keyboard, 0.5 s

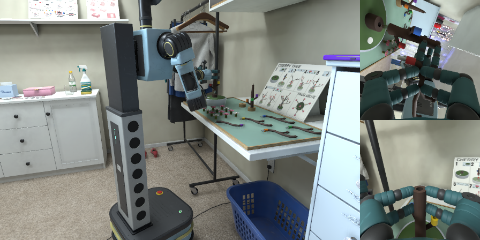R 238 139 1498, 81 1 58, 58 0 -81, 13, tips 19 -15 107, 19 14 108, -19 16 108, -19 -16 108. L 152 149 1536, 25 0 -97, 31 -95 8, 0, tips 19 8 107, 19 -9 107, -19 -9 107, -19 9 107. Base. Camera 1168, -1 29 96, 100 3 0

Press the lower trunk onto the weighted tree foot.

R> f10 s1 q1 x13 L> x1
